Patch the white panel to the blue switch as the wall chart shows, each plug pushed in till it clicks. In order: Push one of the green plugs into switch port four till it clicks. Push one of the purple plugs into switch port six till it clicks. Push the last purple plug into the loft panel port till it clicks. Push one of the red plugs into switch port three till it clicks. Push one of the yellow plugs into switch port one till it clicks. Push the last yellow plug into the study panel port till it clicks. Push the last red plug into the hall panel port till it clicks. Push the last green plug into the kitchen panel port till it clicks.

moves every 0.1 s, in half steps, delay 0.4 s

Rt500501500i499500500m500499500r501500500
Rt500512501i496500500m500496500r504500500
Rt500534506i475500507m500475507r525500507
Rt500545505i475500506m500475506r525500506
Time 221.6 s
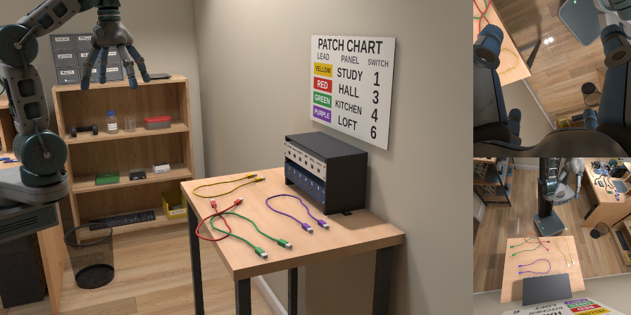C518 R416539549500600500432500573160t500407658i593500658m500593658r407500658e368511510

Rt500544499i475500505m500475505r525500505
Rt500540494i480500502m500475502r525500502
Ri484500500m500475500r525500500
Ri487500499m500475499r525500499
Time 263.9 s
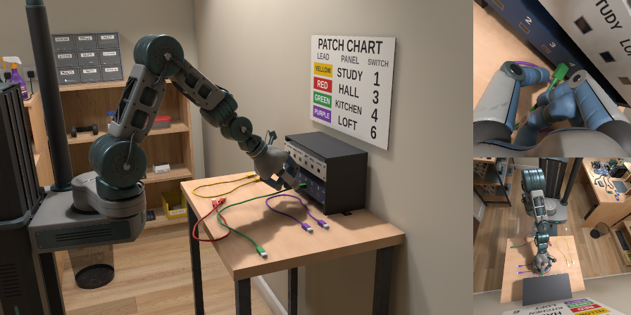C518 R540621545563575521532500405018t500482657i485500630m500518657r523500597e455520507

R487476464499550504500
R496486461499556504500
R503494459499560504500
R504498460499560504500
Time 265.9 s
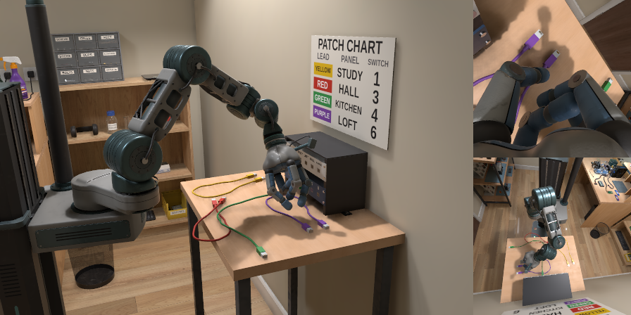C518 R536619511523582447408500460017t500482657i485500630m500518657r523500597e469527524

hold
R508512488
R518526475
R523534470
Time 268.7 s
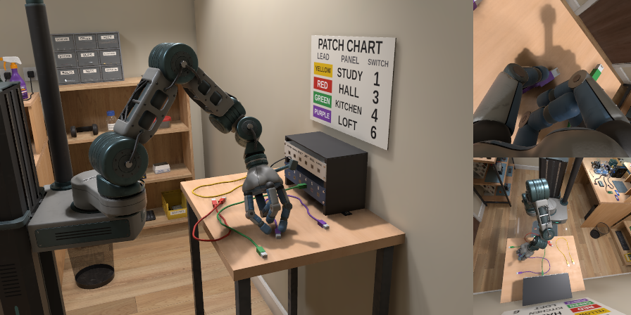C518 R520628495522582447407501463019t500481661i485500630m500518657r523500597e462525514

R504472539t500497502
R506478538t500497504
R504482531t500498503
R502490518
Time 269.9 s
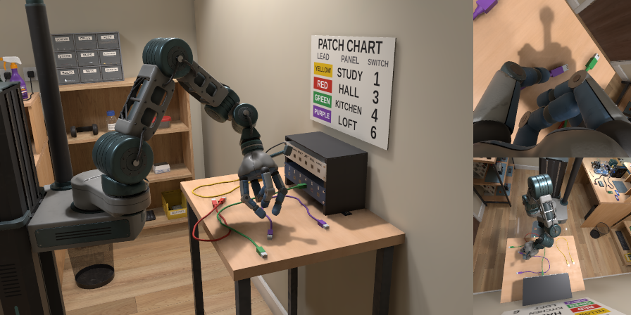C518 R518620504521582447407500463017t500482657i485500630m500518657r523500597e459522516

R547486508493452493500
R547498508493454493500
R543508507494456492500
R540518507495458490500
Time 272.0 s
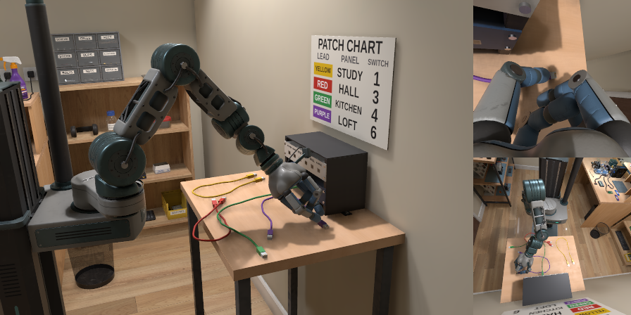C518 R551625506565571473461500408017t500482657i485500630m500518657r523500597e464526510

R489502495t500500501
R478502491
R473500488
R473502488t500502499
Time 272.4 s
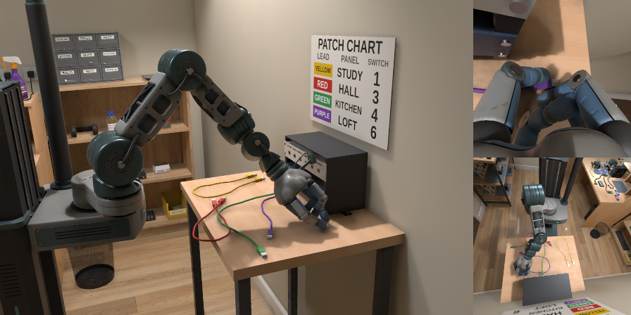C518 R553629505565571473461500408017t500482657i485500630m500518657r523500597e467529511

R474502490t500503498
R474502490t500503498
R474500487t500502498
R476500488t500501499
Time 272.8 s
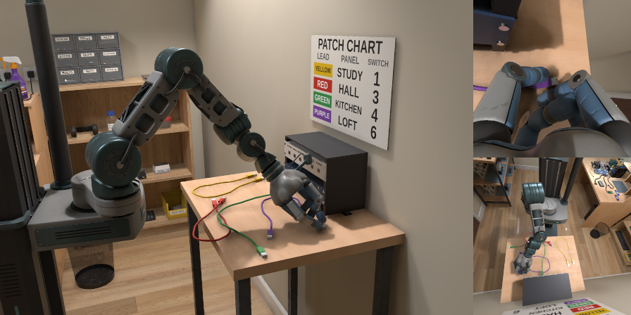C518 R550628503566571473461501408018t500481658i485500630m500518657r523500597e465528510

R474500490t500499500
R474500490t500497501
R474500490t500496503
R476500491t500496503
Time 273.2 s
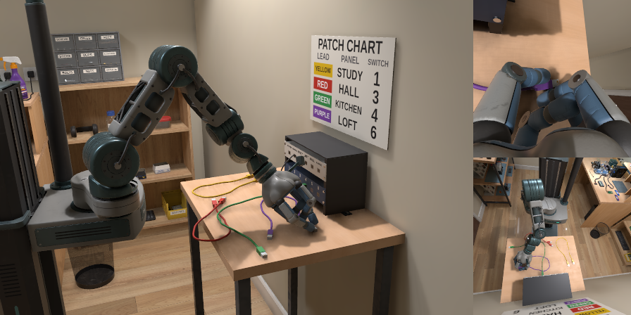C518 R545629501565571473461500408016t500484657i485500630m500518657r523500597e462526508

R476500491t500498503
R474502490t500502501
R474504487t500506498
R474502490t500509495
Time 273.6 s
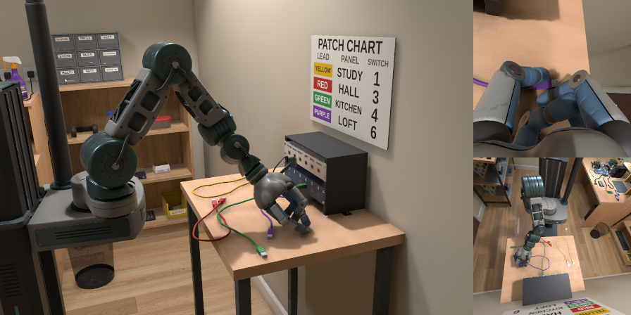C518 R539629499565571473461500408018t500481658i485500630m500518657r523500597e459525507

R477490498t500510492
R482476511t500507492
R480468525t500500498
R473472532t500494504
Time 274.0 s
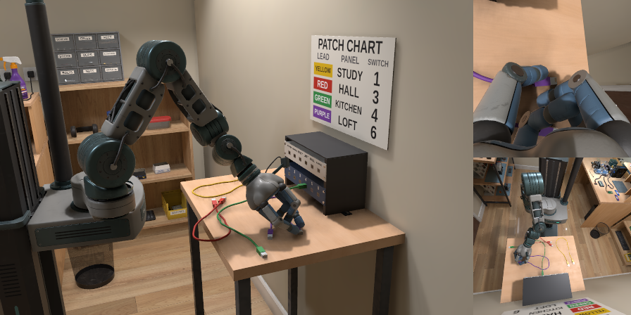C518 R533628497566570473461501408018t500481659i485500630m500518657r523500597e455523506

R471478533
R477482528t500496504
R488490516t500498502
hold
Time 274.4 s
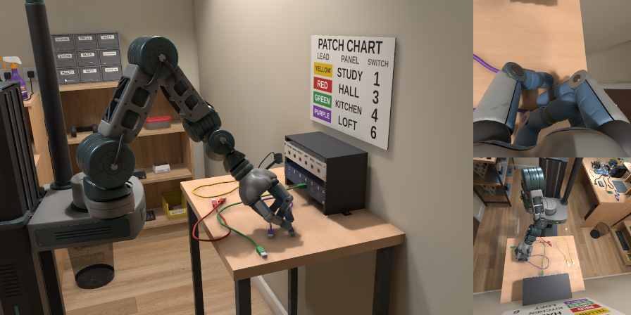C518 R530624499565571473461501408010t500489652i485500630m500518657r523500597e451520505

R500500500
hold
hold
R503500503500510503500
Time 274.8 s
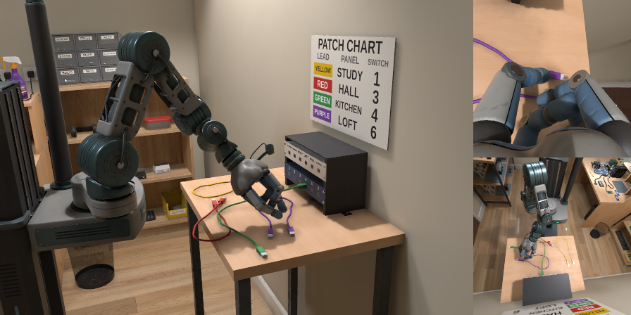C518 R525621505565571473461500408017t500483657i485500630m500518657r523500597e446518506

R506500505503522506500
R510500510505536510500
R512498508507546512500
R514498508509552511500
R514500508510552512500
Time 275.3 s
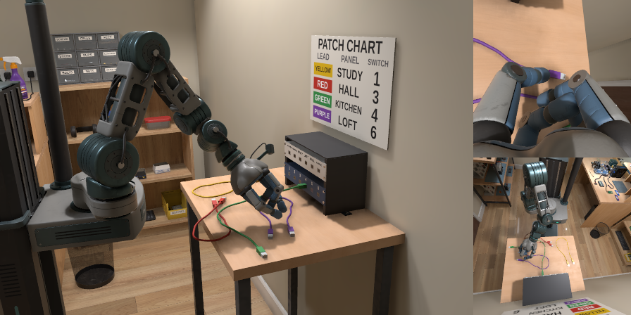C518 R525621504564571471459500409017t500482658i485500630m500518657r523500597e447518507

R514500505512554511500
R514498505513554509500e545524520
R514500505513554509500
R514500505513552507500
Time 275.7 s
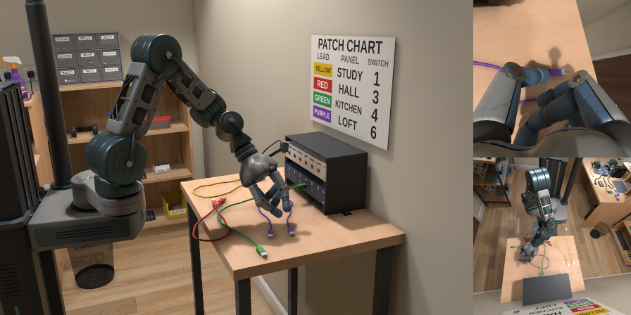C518 R527621506548577458433500425017t500482658i485500630m500518657r523500597e454520512

R514498502513550504500
R511500502513546504500
R509500503510536504500
R507500501507524501500
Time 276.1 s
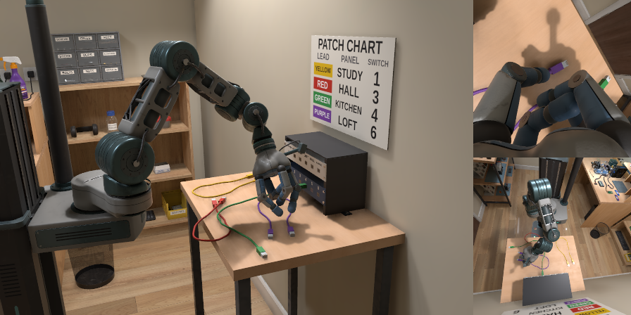C518 R529621507523584452410500456017t500482658i485500630m500518657r523500597e464525517

R503500500503512500500
hold
hold
hold
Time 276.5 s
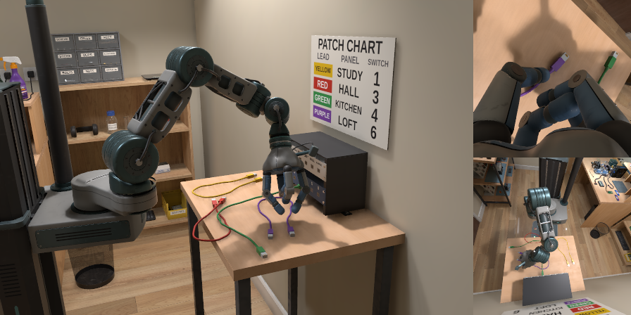C518 R531621508505589455401500488017t500482658i485500630m500518657r523500597e472528519

hold
R501506496490500499500
R501512493480500498500
R500518492474500498500
